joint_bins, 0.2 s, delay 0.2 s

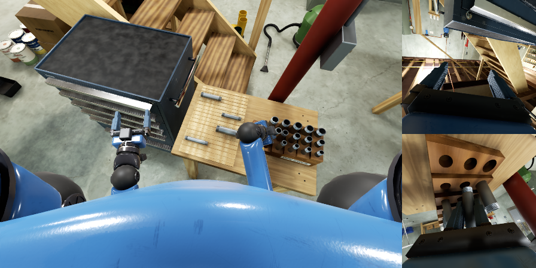R joints -12 -15 125 -45 -95 83, 395 -308 923, 30 -65 -69, 95 22 21, 26. L joints 5 -44 143 2 -12 -2, 398 244 1078, 99 9 -5, -9 100 0, 94. Torso joints 698. Base. Head 0 66. Camera 90 0 1601, 41 0 -91, 0 -100 0

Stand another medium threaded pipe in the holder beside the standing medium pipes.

127 128 126 126 129 130 42 128 128 128 128 128 128 255 128 128 128 128 128 128
